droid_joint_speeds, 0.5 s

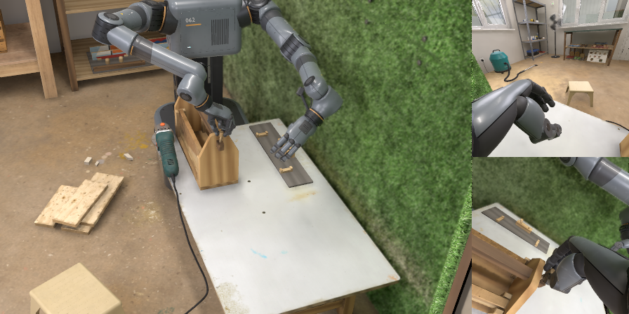R joints 94 60 -96 106 126 -40 -44, 535 -43 556, 1 0 -100, 2 100 0, 5, tips 16 37 123, 24 55 124, 6 61 124, -14 42 57. L joints 72 28 -34 36 98 -72 -18, 741 103 605, -29 -48 -83, -80 60 -6, 36, tips 17 -20 124, 26 -73 125, 6 -73 125, -15 -74 121. Torso joints 256. Base. Camera 2218 -426 1711, -78 20 -59, 24 97 1

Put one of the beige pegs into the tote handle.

[0.01, 0.02, -0.01, 0.04, -0.01, 0.02, 0.02, 1.00, 0.000, 0.000, 0.000, 0.000, 0.000, 0.000, 0.000, 0.000, 0.000, 0.000, 0.000, 0.000, 0.00, 0.00, 0.00, 0.00, 0.00, 0.00, 0.00, 0.62, 0.000, 0.000, 0.000, 0.000, 0.000, 0.000, 0.000, 0.000, 0.000, 0.000, 0.000, 0.000, 0.000, 0.000, 0.000, 0.000]
